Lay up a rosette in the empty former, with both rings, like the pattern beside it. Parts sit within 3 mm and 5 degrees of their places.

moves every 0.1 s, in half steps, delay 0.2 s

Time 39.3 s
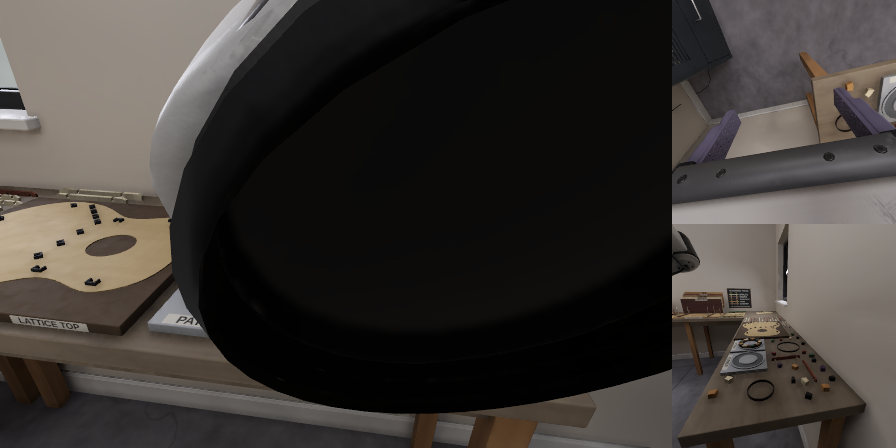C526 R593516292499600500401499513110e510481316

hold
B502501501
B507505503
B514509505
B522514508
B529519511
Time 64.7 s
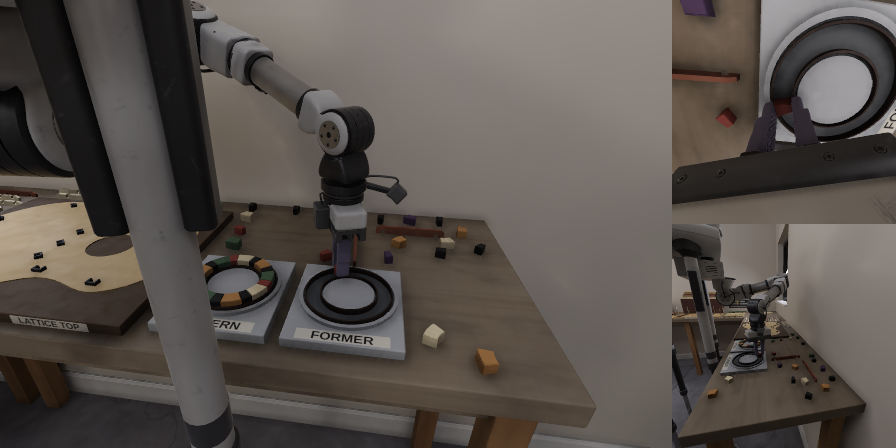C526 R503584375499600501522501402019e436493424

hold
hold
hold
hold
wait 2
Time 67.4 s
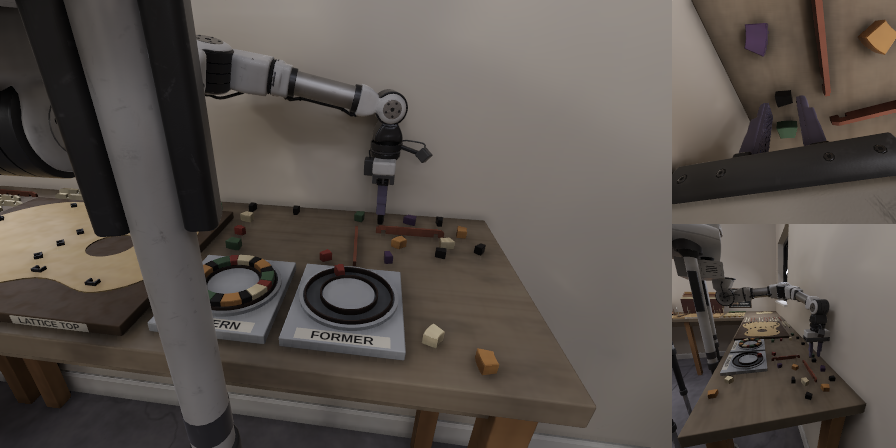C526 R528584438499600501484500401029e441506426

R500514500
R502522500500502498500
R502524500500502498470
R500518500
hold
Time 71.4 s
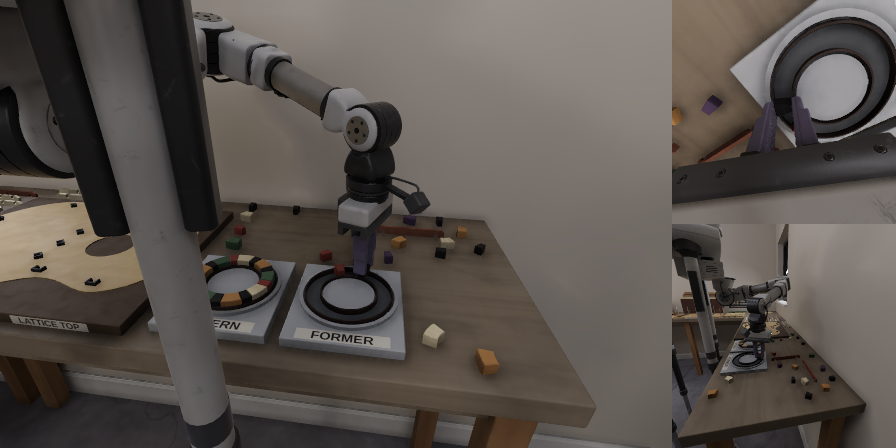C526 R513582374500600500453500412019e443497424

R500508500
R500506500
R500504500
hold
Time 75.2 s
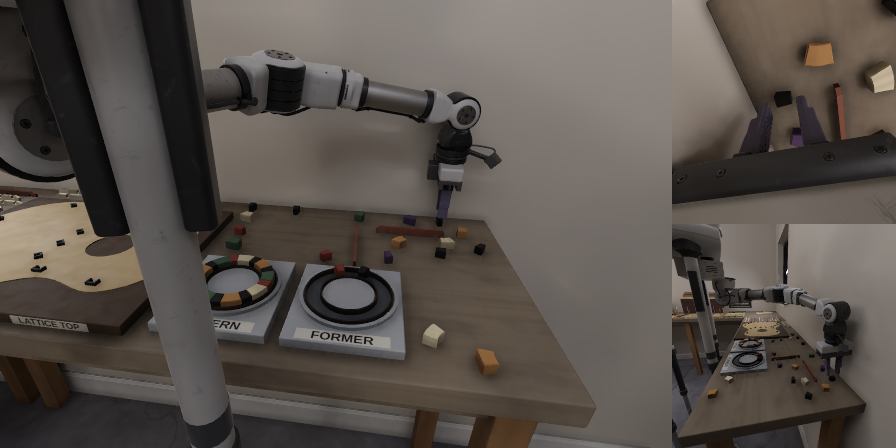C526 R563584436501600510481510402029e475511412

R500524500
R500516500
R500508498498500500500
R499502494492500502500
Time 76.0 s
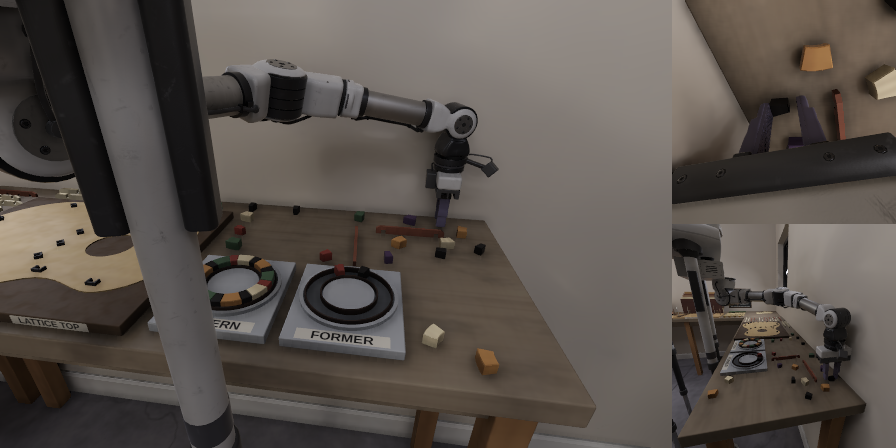C526 R562589435501600504481504402029e475515412

R500500498
hold
hold
hold
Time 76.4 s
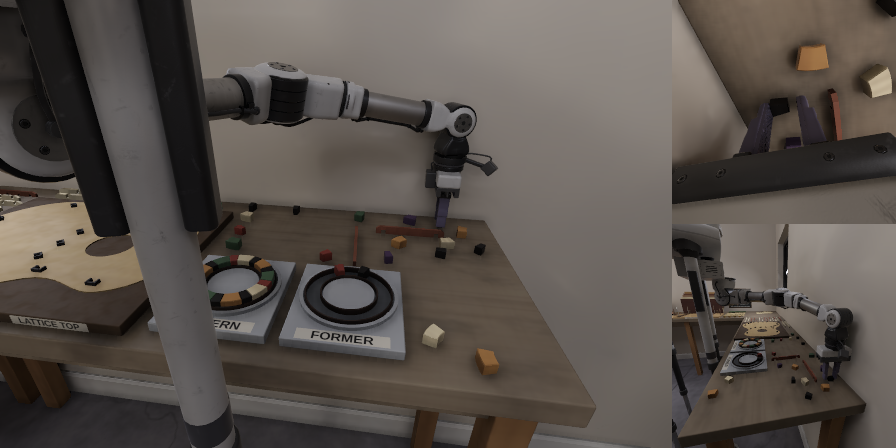C526 R562589434500600500481500402029e476516412

hold
hold
hold
R500482498
R497462495500504500500
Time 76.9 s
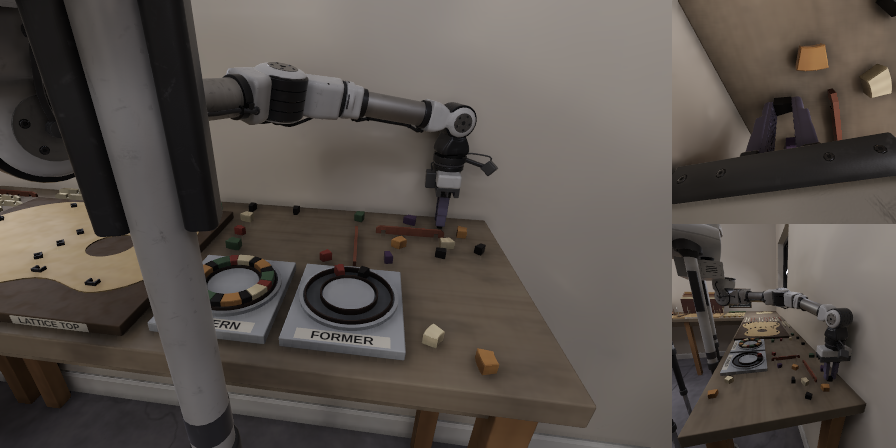C526 R562589434500600500481500402019e476516412

R485444479500510500500
R473438459500518500500
R457454433500528500500
R443480414500538502500
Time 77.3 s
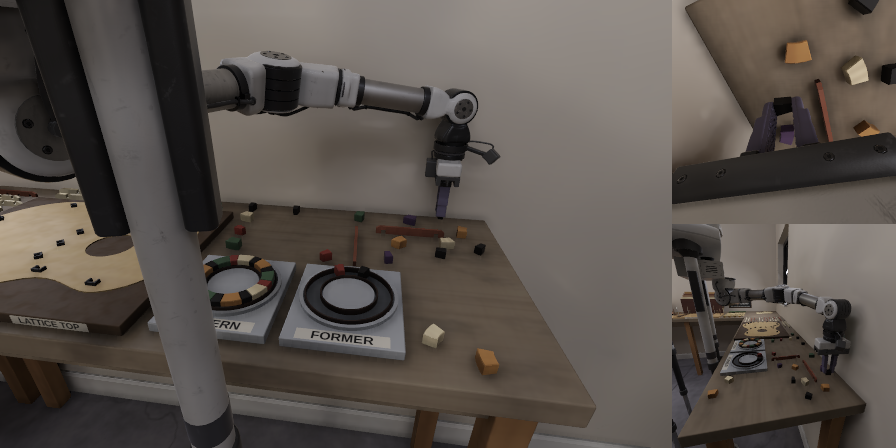C526 R560580431500600500476500403019e473511413

R434496402498542502500
R433500396498542500500
R430502392498544500500
R430502392498544502500
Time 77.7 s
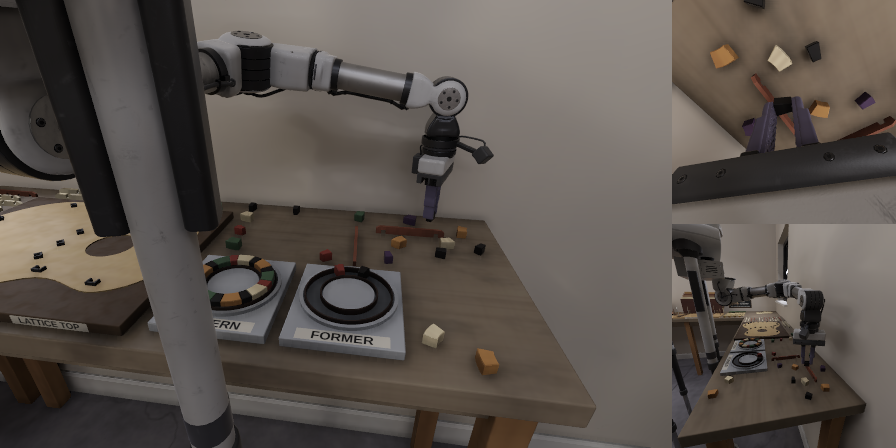C526 R548576412500600501451501413019e461504419

R430502392498544502500
R430502394500544502500
R433500396500542500500
R436502399498542500500
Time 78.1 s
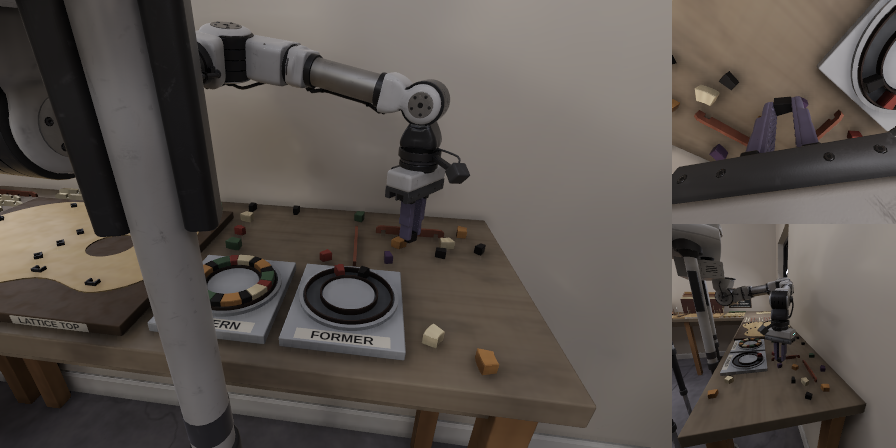C526 R533576389500600500425501433019e452500422

R446510417498536502500
R460518439498528502500
R478526464498516500500
R490526482
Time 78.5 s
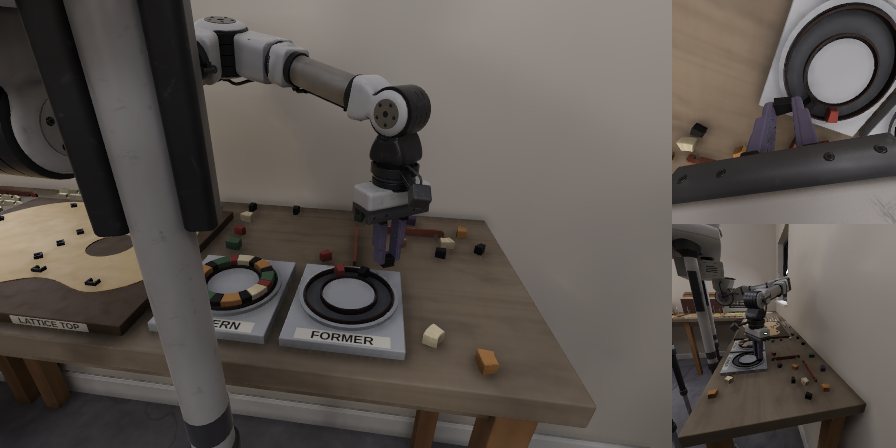C526 R521577370500600501410500457019e450498422

R497516495500502500500
hold
hold
hold
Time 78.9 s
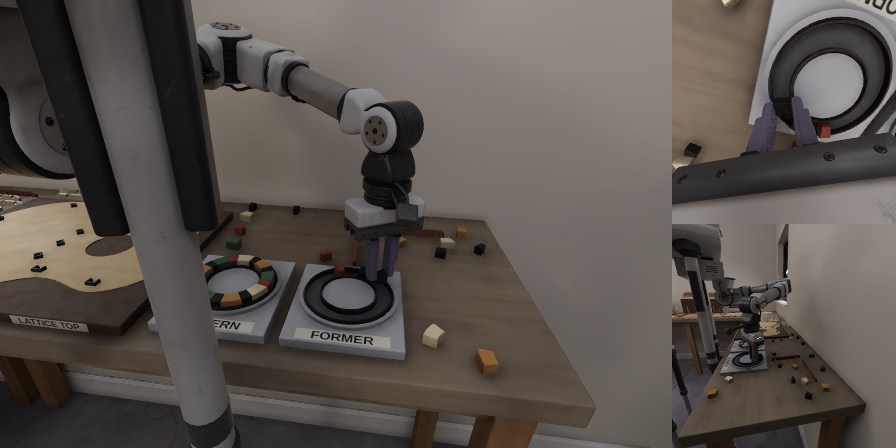C526 R518581367500600500408500462019e451501423

R504502499
R504504501
R504504501
hold
R500504500
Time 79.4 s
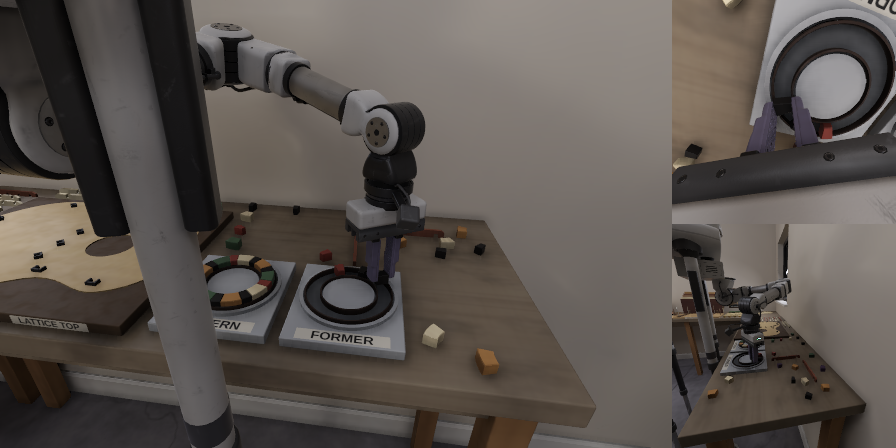C526 R519581367500600500408500462019e452501422

R500506500
R500508500
R500508500
R500508500
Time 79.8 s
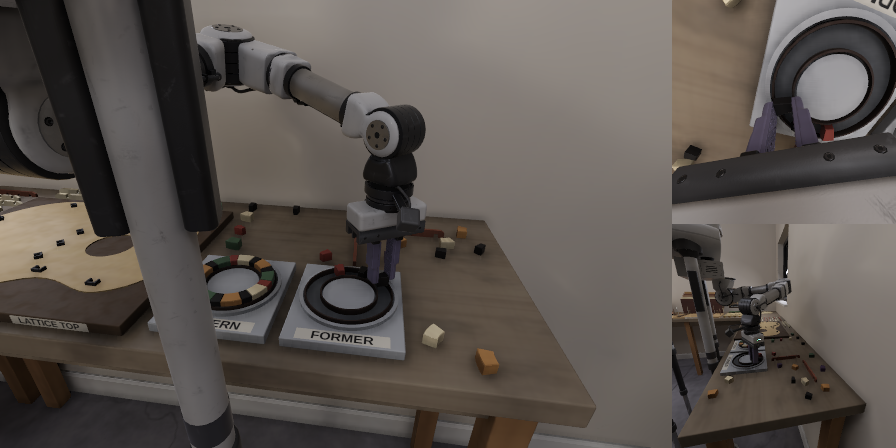C526 R519582367500600500408500462019e452501422

R500508500
R500506500
R498506500
hold
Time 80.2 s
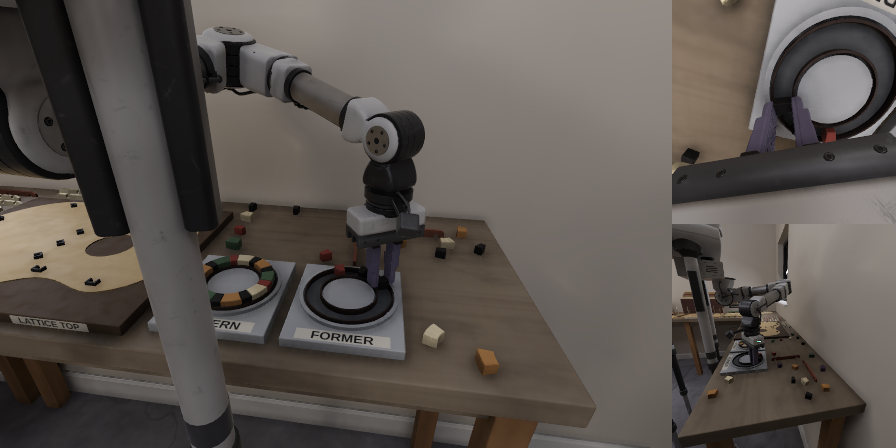C526 R519584367500600500408500462019e452502422

hold
R500502500500500500510
hold
hold
R500502500
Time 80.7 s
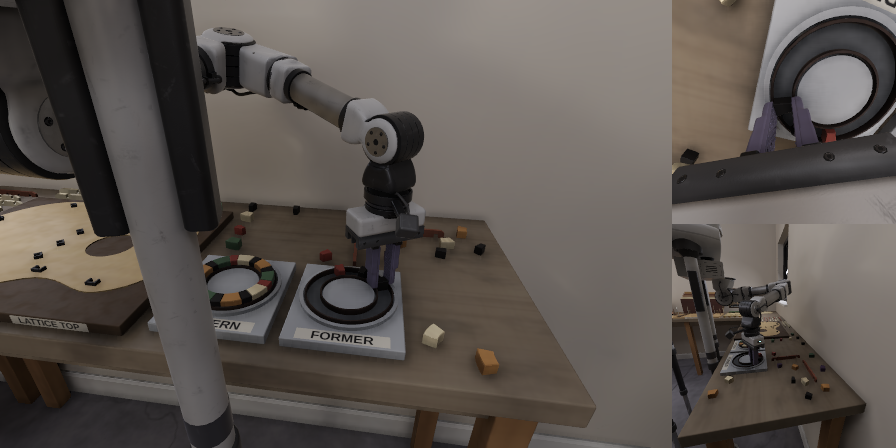C526 R519584367500600500408500462019e452503423

hold
hold
R498484502
R493468508
R482462522500496500500
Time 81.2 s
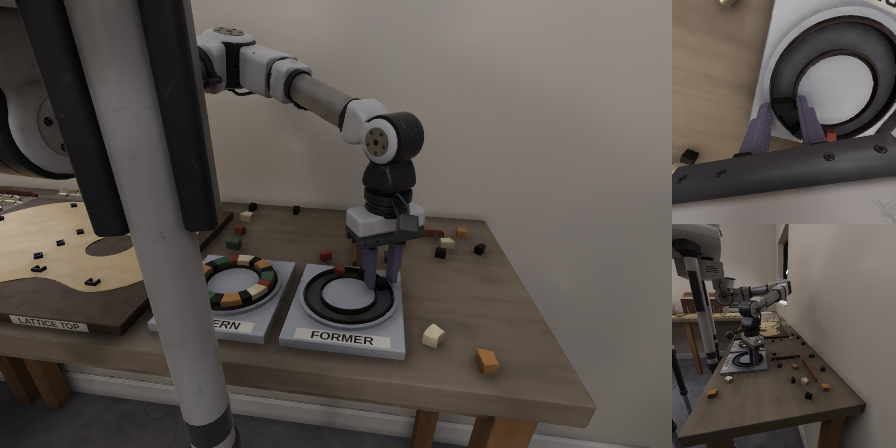C526 R519584367500600500408500462029e452503423

R467466538500492500500
R451480557500488500500
R440494574500486500500
R435500581500486500500
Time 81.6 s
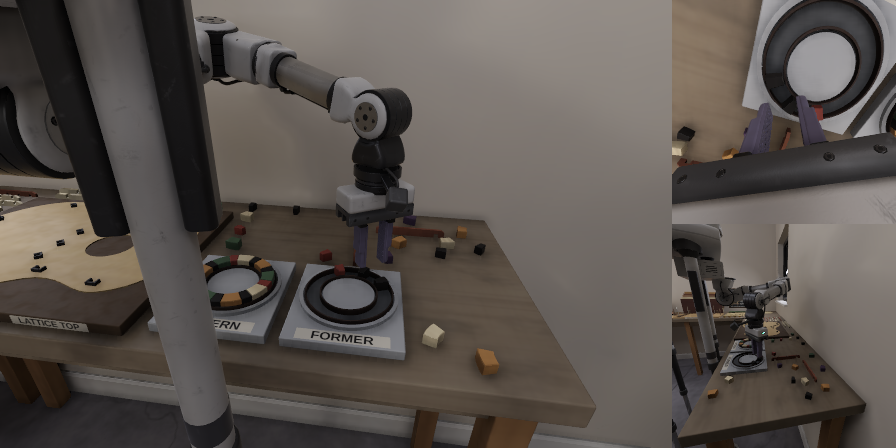C526 R514577373500600500409500458029e445498424

R437502579500486502500
R446516565500488502500
R459528550500490500500
R476532530500494500500
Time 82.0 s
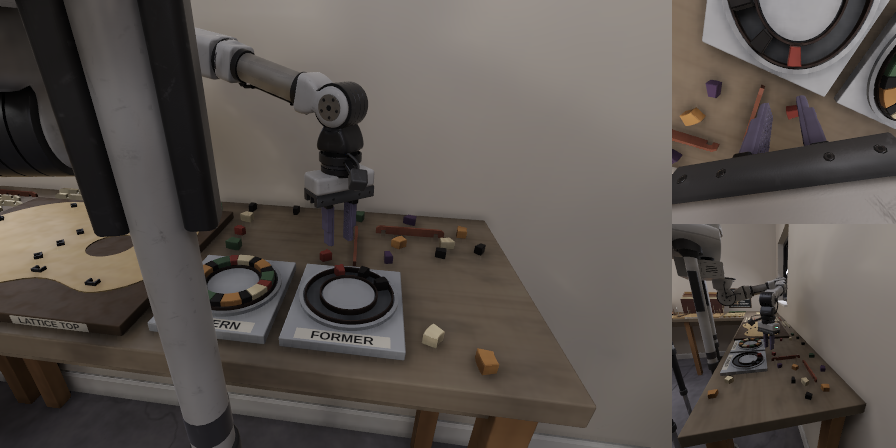C526 R501577389500600500414500448029e424497426

R490528512
R498516502
R500506500
hold
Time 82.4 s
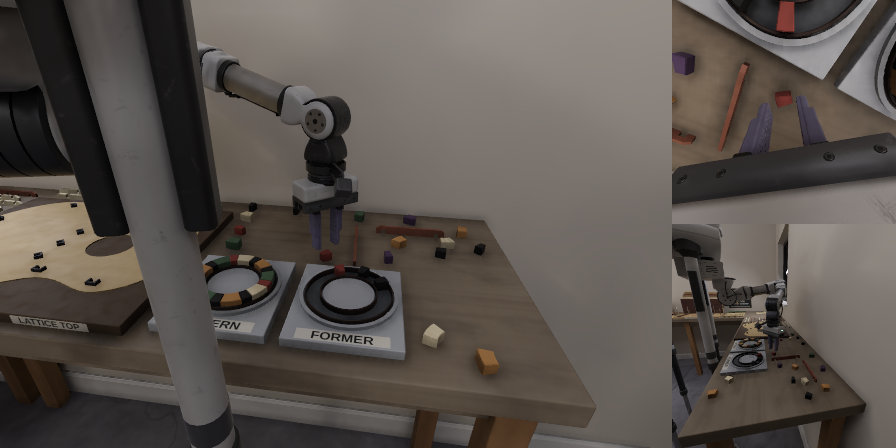C526 R496583394500600500416500446029e415500427

R500500500
hold
R500506502
R500512502
R500520500
R498524500502500500470
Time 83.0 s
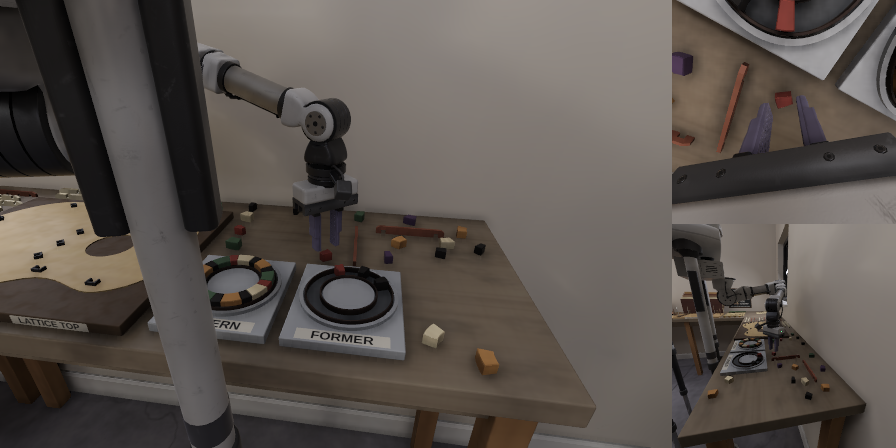C526 R496584394500600500416500446029e416500427

R500518500
hold
R500502500
hold
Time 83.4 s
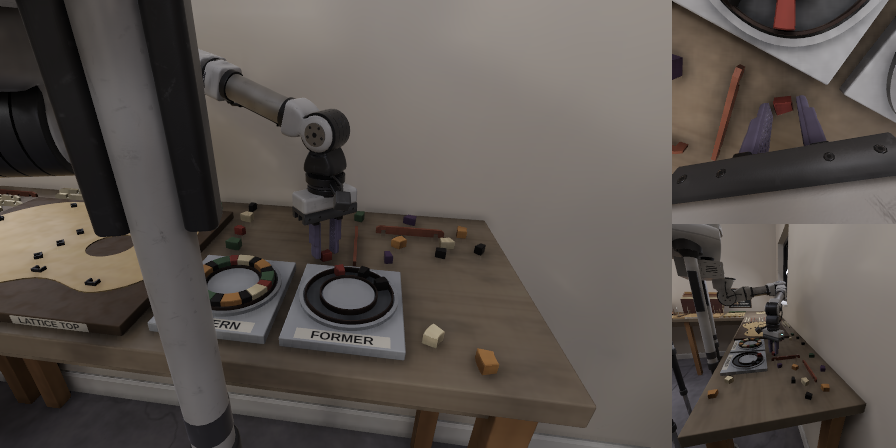C526 R496588395500600501416501446029e416502427

hold
hold
hold
R500482498
R503464493500504502500
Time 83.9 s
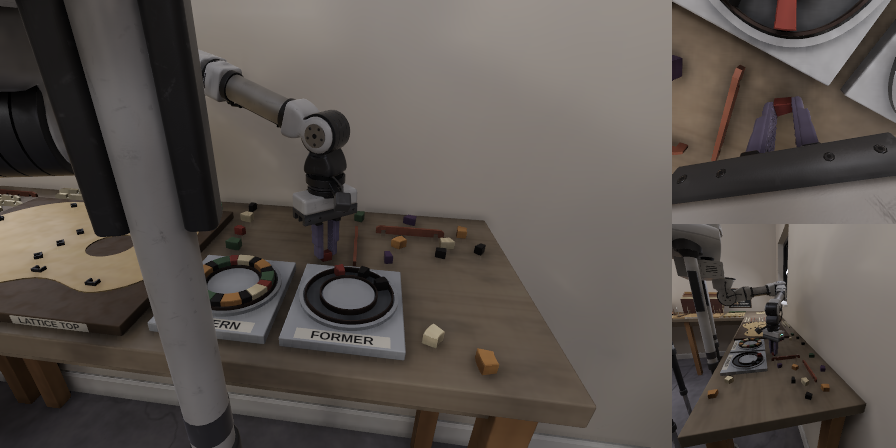C526 R496588395500600501416501446019e416502427

R515446476500518502500
R529440453500532500500
R547458423500550500500
R561482401500564500500
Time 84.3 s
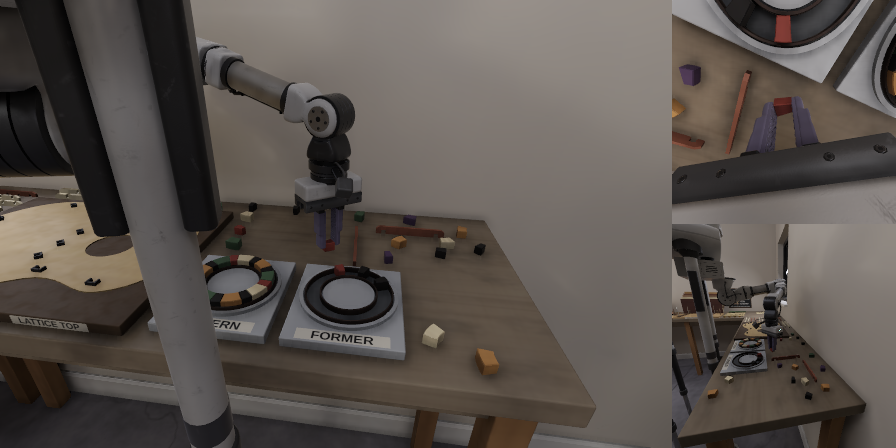C526 R498580391500600501412500453019e418499427

R570496389500572500500
R568500389500572500500
R558508406500562500500
R542516430498548500500
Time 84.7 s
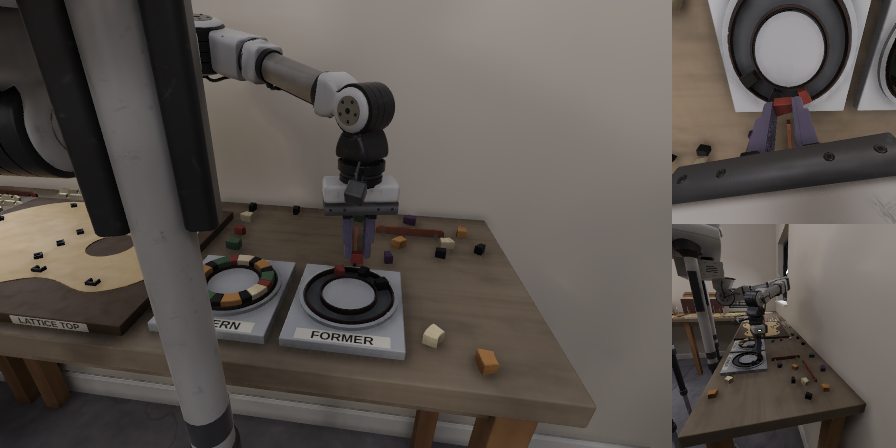C526 R511576370500600501400500499019e439497425

R524524460498528498500
R510524481500512498500
R503516495
R502506500
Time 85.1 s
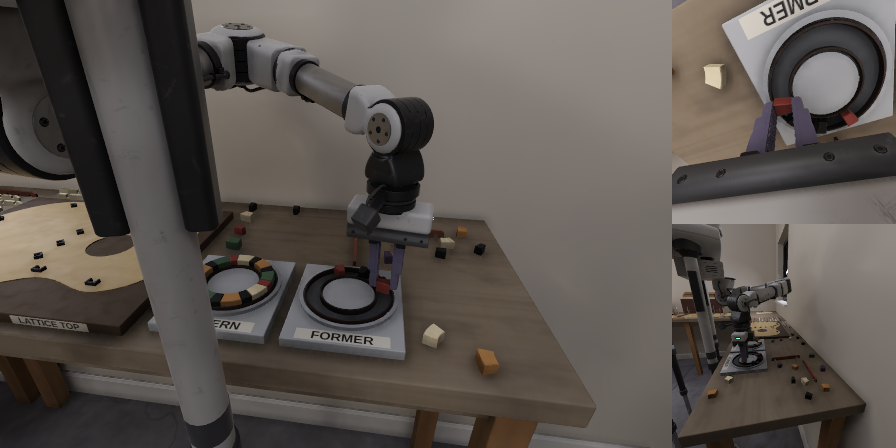C526 R519580357500600500404500529019e457501420

R500500500500500500500
hold
hold
R500500502498500500500
R502502502
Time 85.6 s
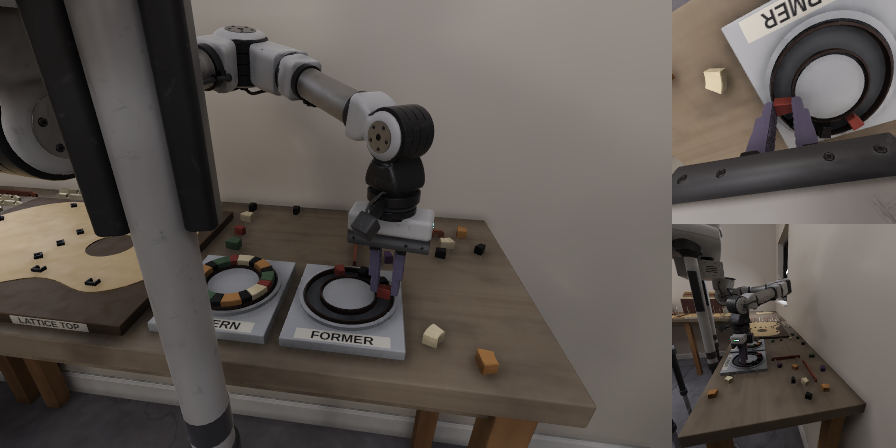C526 R519581357500600501404500530019e459502420

R502504500
R500504500
R500504500
R500504500
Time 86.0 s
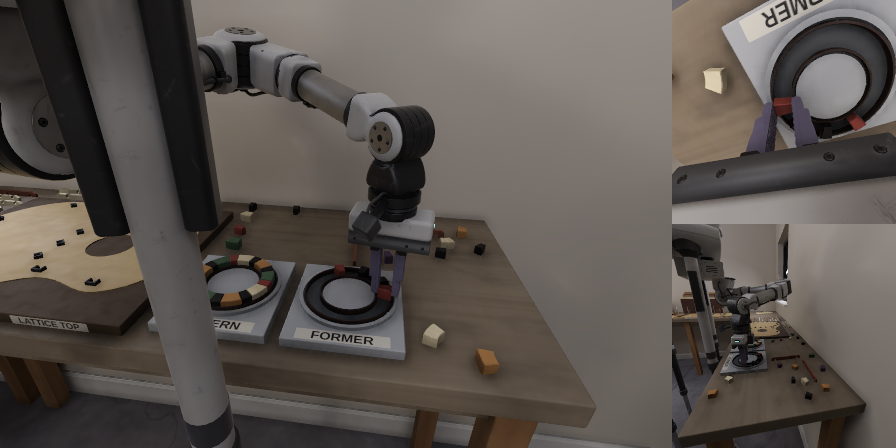C526 R520581357500600500404500530019e458502420

R500506500
R500508500
R500508500
R498508500
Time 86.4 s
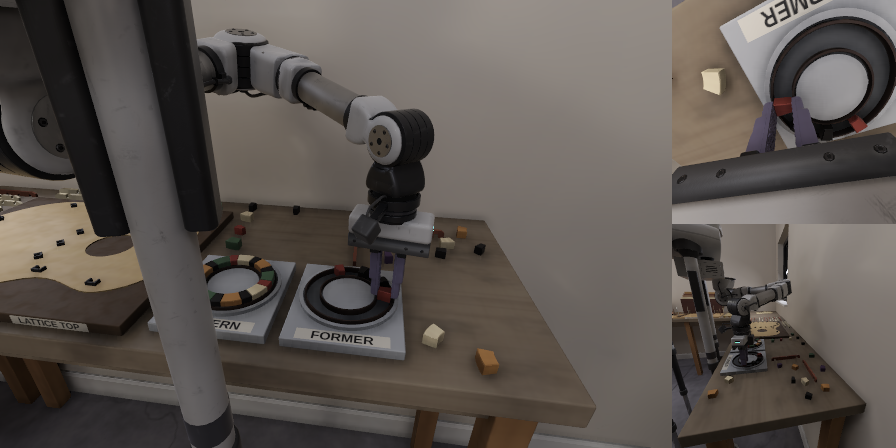C526 R520582357500600500404500530019e458503420

R498508500
R500506500
hold
R500502500
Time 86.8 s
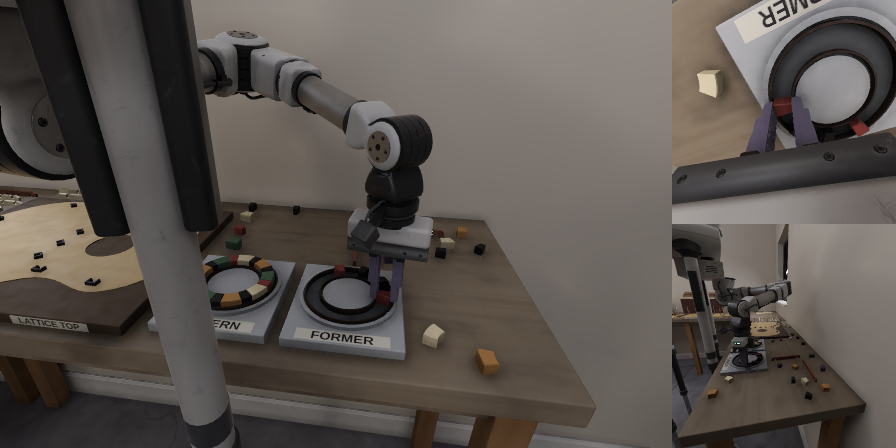C526 R519584357500600500404500530019e459504420

hold
hold
R500502500500500500510
hold
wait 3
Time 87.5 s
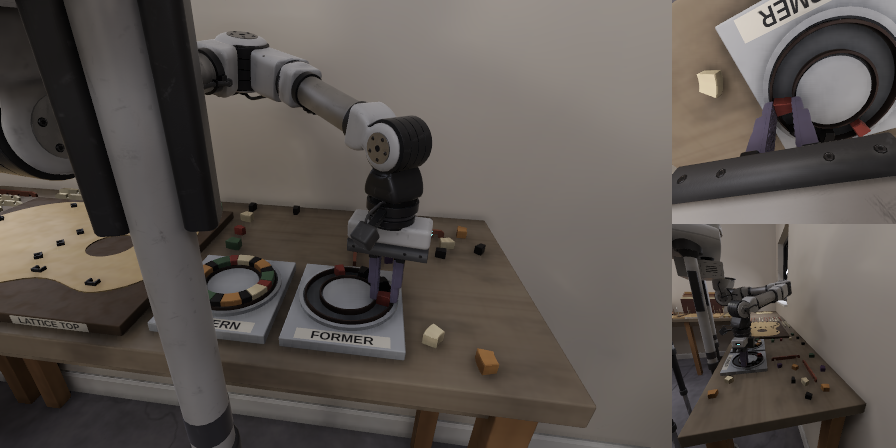C526 R519584357500600500404500530023e459504420

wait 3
R502482502
R506464507
R520460524
R536466545
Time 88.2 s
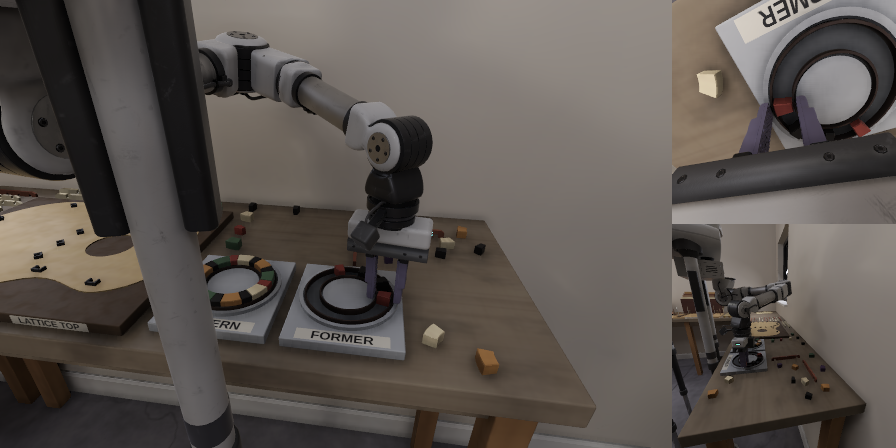C526 R520583357500600500405500530029e459503420

R555482568
R569494584
R575500592
R578500596
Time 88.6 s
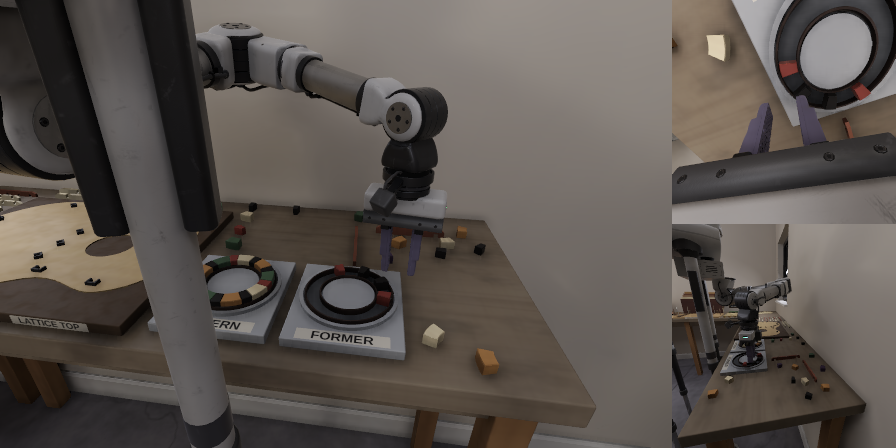C526 R527576366500600500404500530029e457501420

R578500596
R572502591
R561516575
R547530556
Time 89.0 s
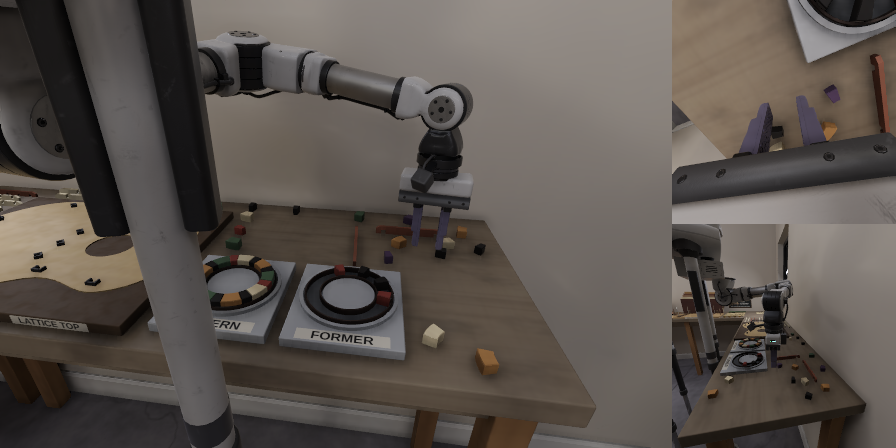C526 R543576387500600499404500530029e460504419

R527534533
R511530514
R503518505
hold
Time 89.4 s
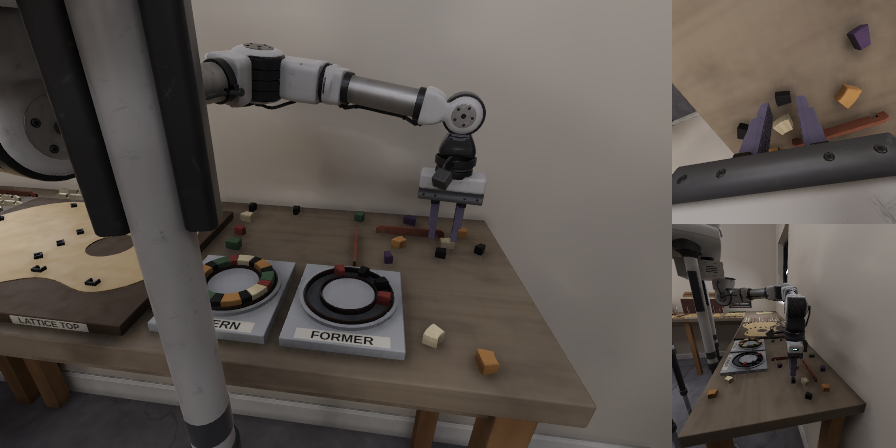C526 R553581399500600499404500530029e466509417

hold
hold
R500506498
R500514498
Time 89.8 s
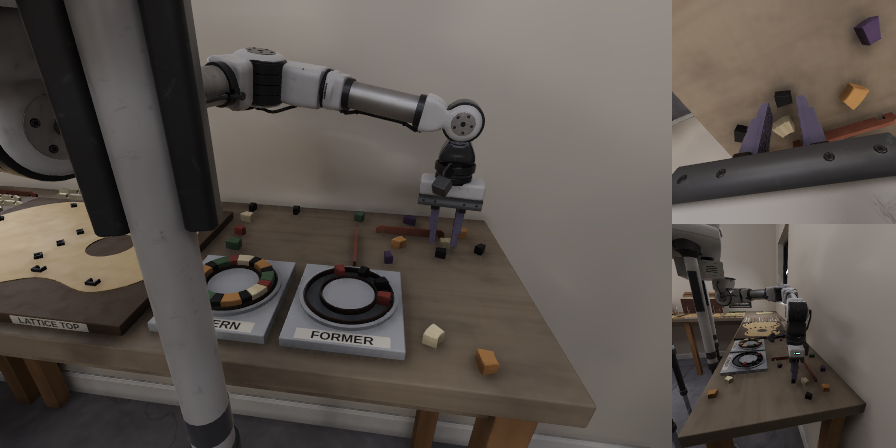C526 R553584400500600500405500530029e466510417

R500522498
R500524500500500500470
R500516500
R500508500
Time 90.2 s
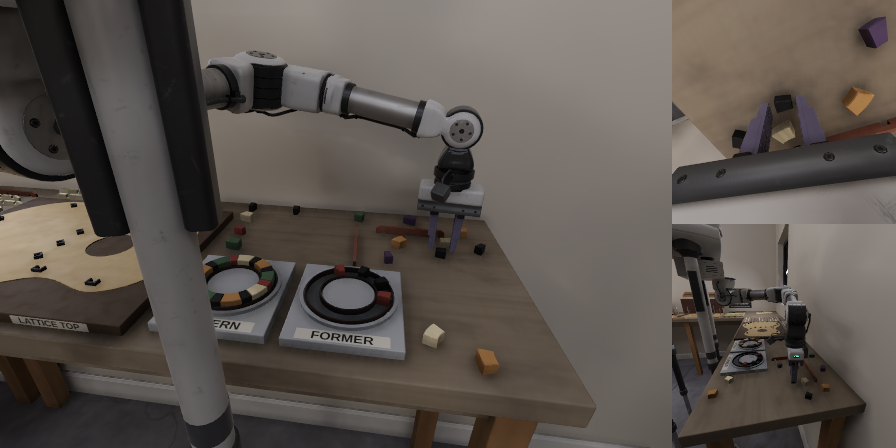C526 R553587399500600500404500530029e467511417

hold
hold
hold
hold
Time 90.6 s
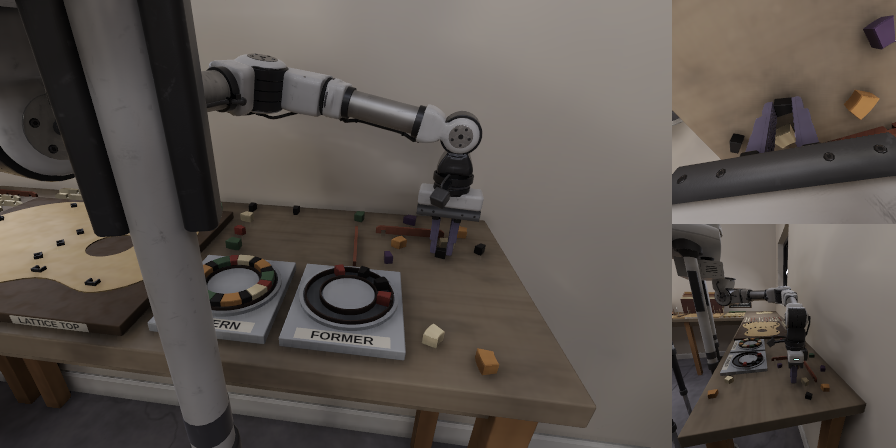C526 R553589399500600500404500530019e467513417

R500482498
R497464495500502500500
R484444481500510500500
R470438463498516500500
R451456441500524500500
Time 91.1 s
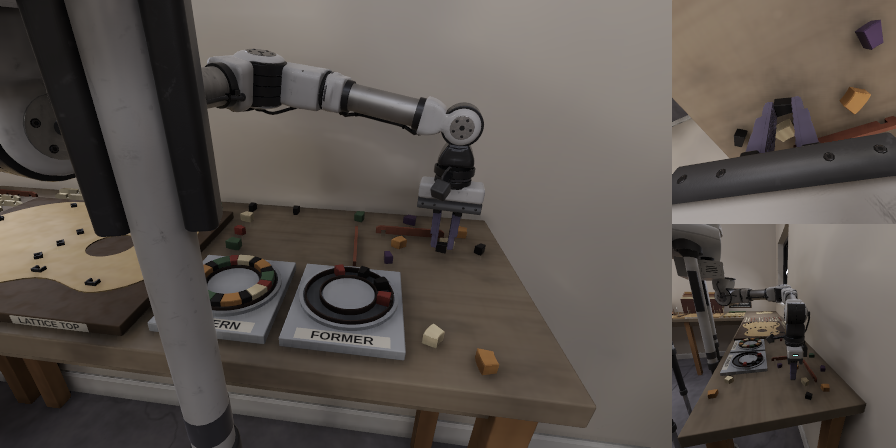C526 R553584398500600500405500531019e466511417

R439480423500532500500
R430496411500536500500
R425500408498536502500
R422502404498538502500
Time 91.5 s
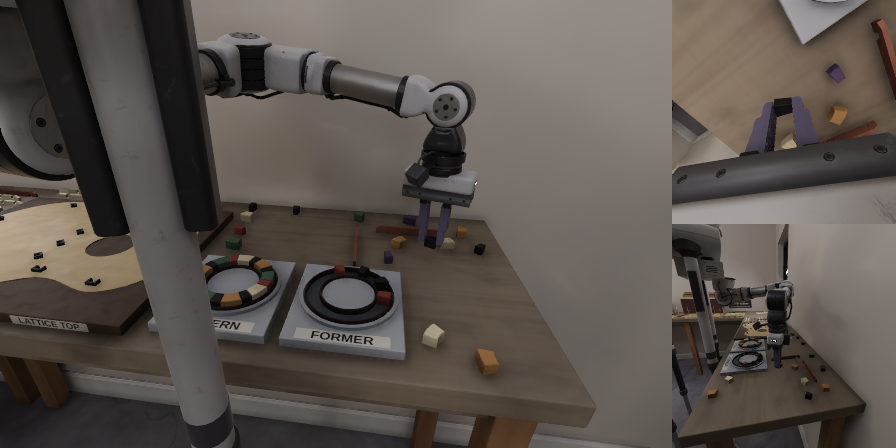C526 R542576385501600500413501549020e460504420

R423502406500538502500
R425502408500536500500
R430502411498534500500
R441508425498530502500
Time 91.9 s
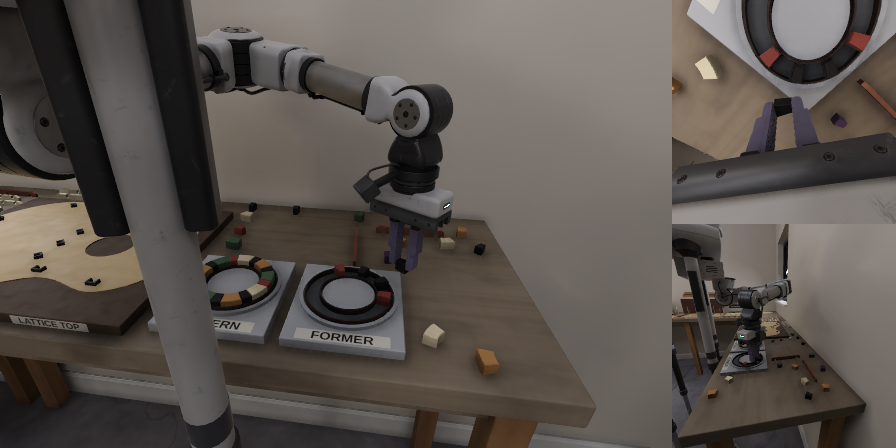C526 R526576365500600500430500571019e457502421

R457516444500524502500
R475524469500514500500
R489526486498506500500
R497516495
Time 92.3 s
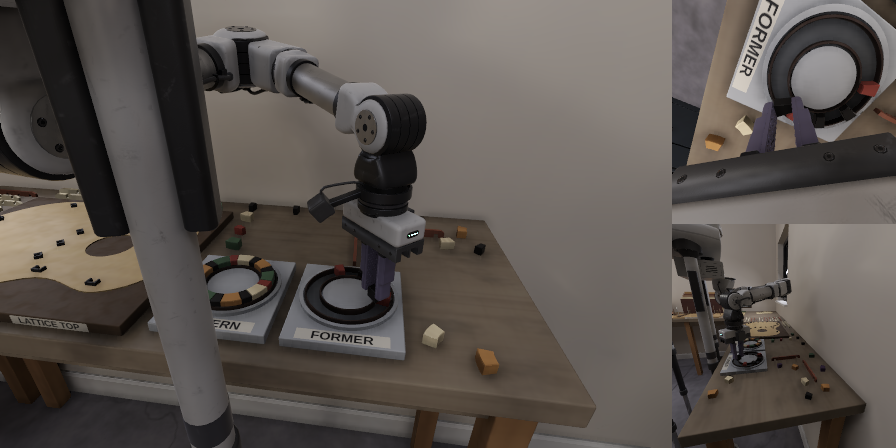C526 R514578350500600500445500584019e459502420

R500506498
hold
hold
hold
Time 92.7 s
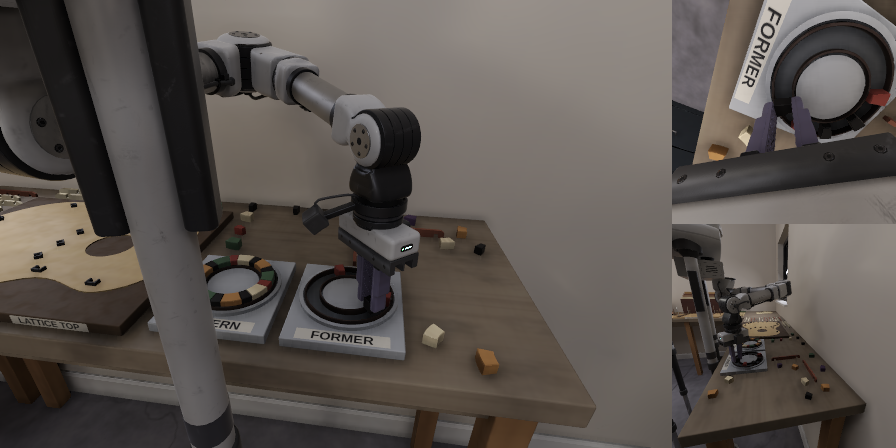C526 R514581349500600499446500584019e460504420

R502502500502500500500
hold
R502502500
R500504502
R500506502
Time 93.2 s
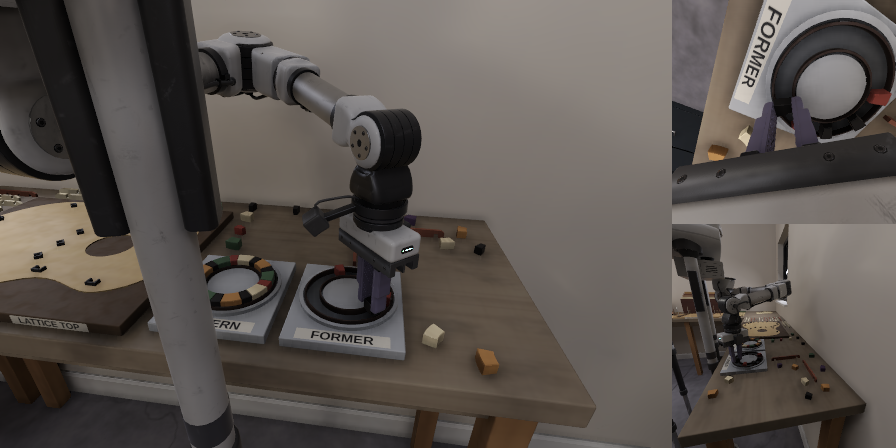C526 R514581349500600500447500584019e461504419

R500508500
R500508500
R500508500
R500506500
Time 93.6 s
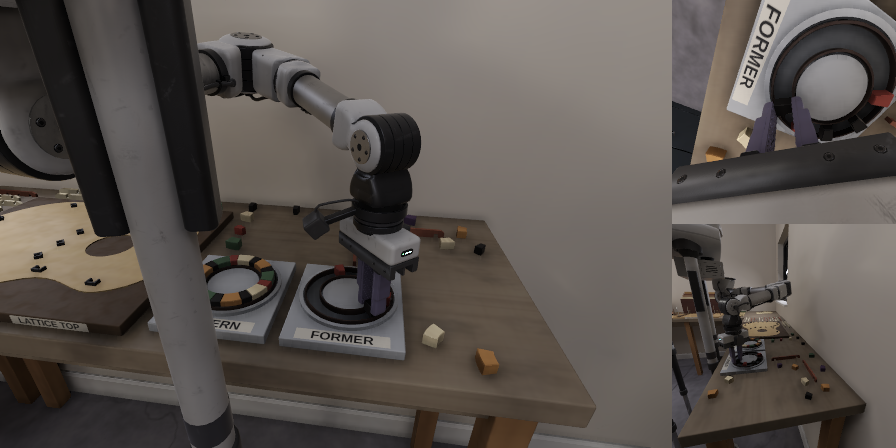C526 R514583349500600500446500584019e461504419

R500506500
R500506500
R500504500
hold
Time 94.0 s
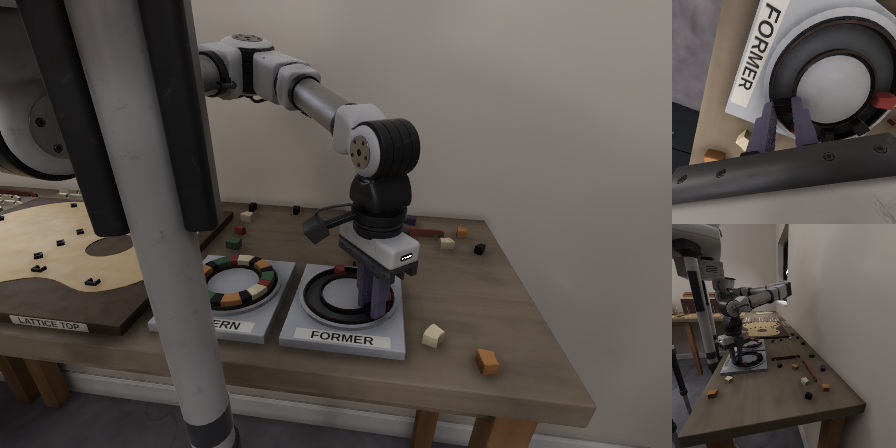C526 R514584349500600500446500584019e461505419

hold
R500502500500500500510
hold
hold
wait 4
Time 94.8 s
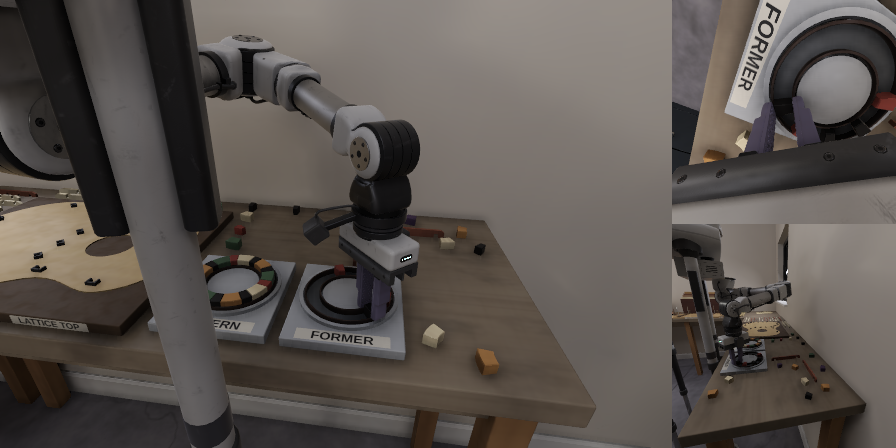C526 R514584349500600500446500584029e461505419

hold
R503482503500498500500
R508466509500492500500
R523460522500478500500
R543466538500462500500
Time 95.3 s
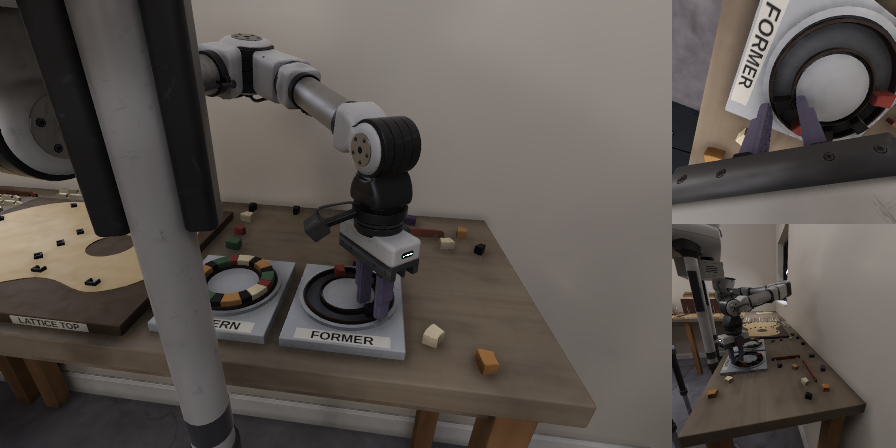C526 R514582350500600500445500584029e461505419

R567480557500446500500
R583494572500432500500
R593500580500426498500
R595500582500424498500
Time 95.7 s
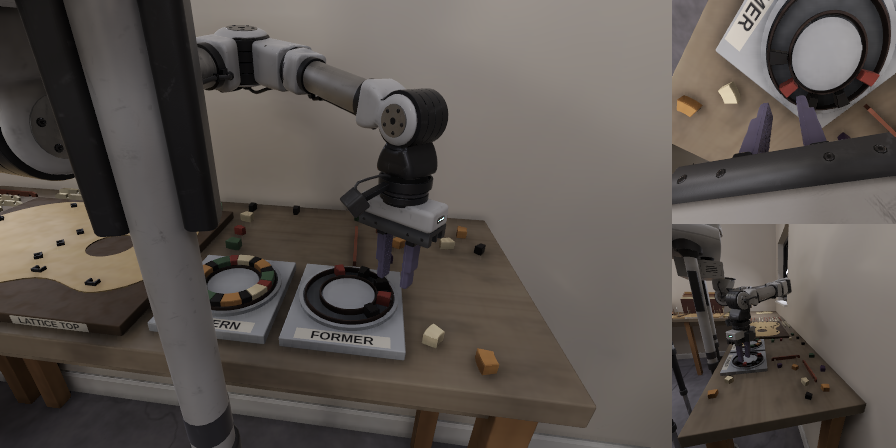C526 R525576359500600500422500562029e460501419

R595500582500424498500
R596500584500424500500
R596500584500426500500
R595500582500426498500
